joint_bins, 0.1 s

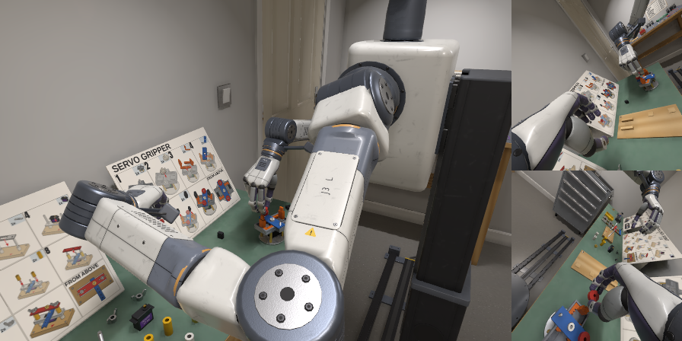R joints 46 29 -74 122 55 -65 -3, 339 49 134, 2 2 -100, 6 100 2, 15, tips 15 32 124, 25 62 125, 6 62 125, -10 43 56, -22 42 51. L joints -25 64 25 107 122 -66 -70, 409 360 222, 18 -36 -92, -40 82 -40, 40, tips 15 -19 124, 21 -74 125, 4 -74 125, -12 -75 122, -28 -77 109. Torso joints 826. Base. Camera -71 757 596, 48 -78 -39, -86 -52 -1

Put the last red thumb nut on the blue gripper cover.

124 134 125 128 132 134 116 1 128 128 128 128 128 128 128 128 128 128 128 128 128 128 128 128 128 128 128 128 128 128 106 128 128 128 128 128 128 128 128 128 128 128 128 128 128 128 128 128 128 128
